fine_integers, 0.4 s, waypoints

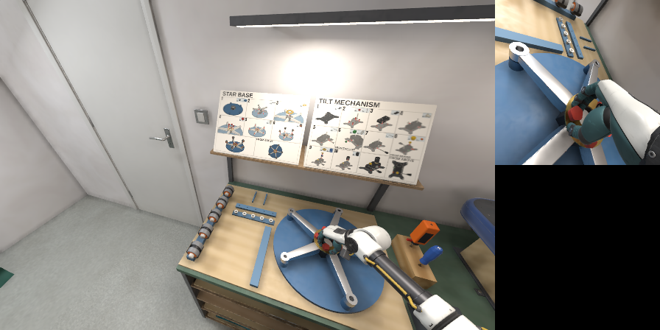R 390 -438 109, 0 -1 -100, 95 32 0, 28, tips 15 25 124, 24 69 125, 6 68 125, -10 41 64, -21 39 57. Base. Head -13 35. Camera 76 -26 817, 80 -18 -58, -22 -98 0
39009,-43753,10850,18329,25480,-86,2797,1454,2542,12388,2401,6923,12536,633,6755,12510,-983,4100,6391,-2142,3947,5748,0,0,0,-2221,6144

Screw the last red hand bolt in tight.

39198,-43707,10899,9256,30014,-9,2706,1455,2740,12439,2396,6644,12530,657,6913,12544,-982,4010,6573,-2163,3956,5910,-2,-4,2,-2221,6144
